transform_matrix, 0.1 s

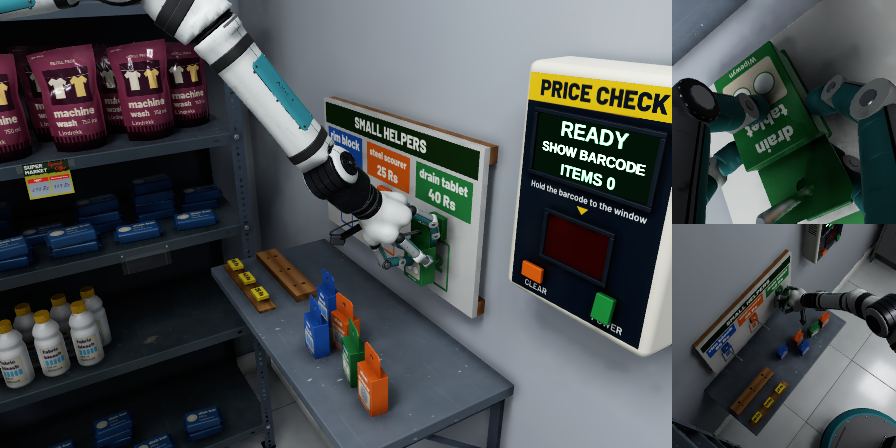R 779 -313 217, 70 -9 -71, 70 -10 71, 41, tips 0 -30 145, 35 -11 147, 16 23 145, -16 23 145, -35 -11 147. Base. Camera 119 -956 663, 54 74 -40, 80 -60 -3
matrix: 0.136 0.700 0.702 0.779 0.991 -0.097 -0.095 -0.313 0.002 0.708 -0.706 0.217; gripper: 0.041; thumb: 0.000 -0.030 0.145; index: 0.035 -0.011 0.147; middle: 0.016 0.023 0.145; ring: -0.016 0.023 0.145; little: -0.035 -0.011 0.147
base: 0.000 0.000 0.000

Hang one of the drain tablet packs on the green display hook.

matrix: 0.136 0.699 0.702 0.778 0.991 -0.098 -0.095 -0.313 0.003 0.708 -0.706 0.218; gripper: 0.056; thumb: 0.000 -0.038 0.145; index: 0.041 -0.014 0.146; middle: 0.023 0.031 0.145; ring: -0.023 0.032 0.145; little: -0.041 -0.014 0.146
